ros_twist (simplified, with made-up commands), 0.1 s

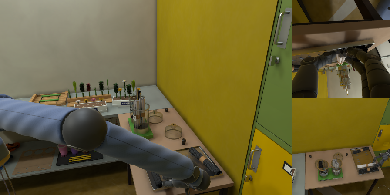R 429 -938 792, 49 58 -65, -60 77 23, 27, tips 0 -25 176, 15 26 178, -15 22 177. Base. Camera -382 -1161 1603, 84 37 -39, 39 -92 -2

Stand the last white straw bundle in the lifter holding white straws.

twist: {linear: {x: 0.004, y: 0.001, z: 0.023}, angular: {x: -0.11, y: 0.06, z: 0.00}}
gripper: {position: 0.012}
thumb: {thumb_x: 0.000, thumb_y: 0.000, thumb_z: 0.000}
index: {index_x: 0.000, index_y: 0.000, index_z: 0.000}
middle: {middle_x: 0.000, middle_y: 0.000, middle_z: 0.000}
cmd_vel: {linear: {x: 0.000, y: 0.000}, angular: {z: 0.00}}
